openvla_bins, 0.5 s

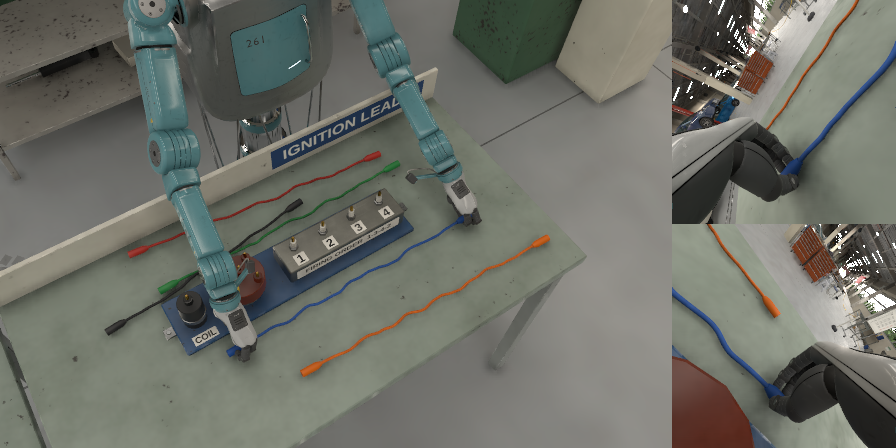R -219 276 1447, -21 55 81, 54 76 -37, 9, tips 15 35 124, 22 59 125, 4 59 125. L 332 -16 1651, 23 46 86, -55 -67 50, 11, tips 14 -33 124, 21 -59 125, 4 -60 125. Base. Camera 1390, 2 -54 -84

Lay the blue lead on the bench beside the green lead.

128 111 101 128 128 128 0 128 128 128 128 128 128 128 128 128 128 110 102 128 128 128 0 127 133 130 128 125 129 128 127 128 128 128 128
